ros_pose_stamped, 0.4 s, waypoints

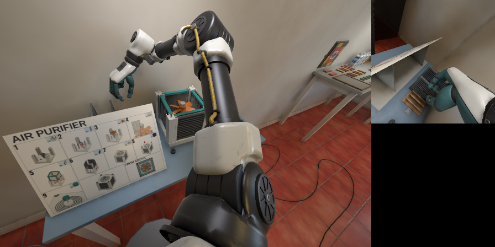R 513 -440 240, 0 4 -100, 43 90 4, 18, tips 15 31 124, 24 63 126, 6 63 125, -10 40 66, -22 39 60. Base. Head -64 42. Camera 82 -77 610, 26 -67 -70, -89 -44 9
pose: {position: {x: 0.5127, y: -0.4401, z: 0.2401}, orientation: {x: -0.223, y: -0.975, z: -0.021, w: 0.005}}
gripper: {position: 0.0175}
thumb: {thumb_x: 0.0153, thumb_y: 0.0306, thumb_z: 0.1241}
index: {index_x: 0.0237, index_y: 0.0634, index_z: 0.1258}
middle: {middle_x: 0.0060, middle_y: 0.0629, middle_z: 0.1254}
ring: {ring_x: -0.0098, ring_y: 0.0401, ring_z: 0.0661}
little: {little_x: -0.0217, little_y: 0.0391, little_z: 0.0597}
base: {forward: 0.0000, left: 0.0000, turn_left: 0.000}
head: {pan: -1.115, tilt: 0.734}

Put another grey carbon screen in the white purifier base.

pose: {position: {x: 0.5091, y: -0.4419, z: 0.2401}, orientation: {x: -0.223, y: -0.974, z: -0.023, w: 0.004}}
gripper: {position: 0.0171}
thumb: {thumb_x: 0.0151, thumb_y: 0.0317, thumb_z: 0.1239}
middle: {middle_x: 0.0060, middle_y: 0.0631, middle_z: 0.1255}
ring: {ring_x: -0.0097, ring_y: 0.0402, ring_z: 0.0657}
little: {little_x: -0.0205, little_y: 0.0391, little_z: 0.0583}
base: {forward: 0.0145, left: 0.0274, turn_left: 0.053}
head: {pan: -1.113, tilt: 0.733}
